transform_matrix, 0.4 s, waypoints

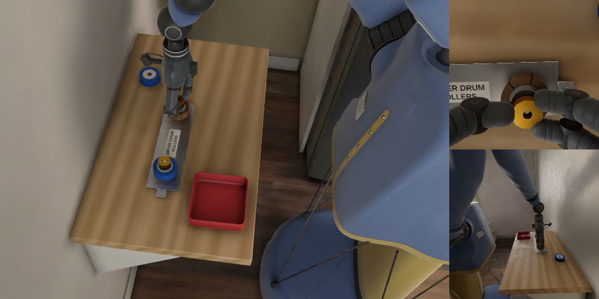R 606 -63 56, 0 0 -100, -7 -100 0, 15, tips 0 -19 155, 15 18 157, -15 18 157. Base. Camera 436 722 968, 3 -59 -81, -99 -13 6
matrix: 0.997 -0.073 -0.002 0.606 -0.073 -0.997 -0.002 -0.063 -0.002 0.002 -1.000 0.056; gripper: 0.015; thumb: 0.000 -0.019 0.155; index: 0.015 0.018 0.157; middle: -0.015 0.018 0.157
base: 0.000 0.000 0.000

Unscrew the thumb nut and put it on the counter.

matrix: 0.755 0.655 -0.002 0.605 0.655 -0.755 -0.003 -0.064 -0.004 0.001 -1.000 0.056; gripper: 0.000; thumb: 0.000 0.001 0.145; index: 0.015 0.000 0.148; middle: -0.015 0.001 0.149
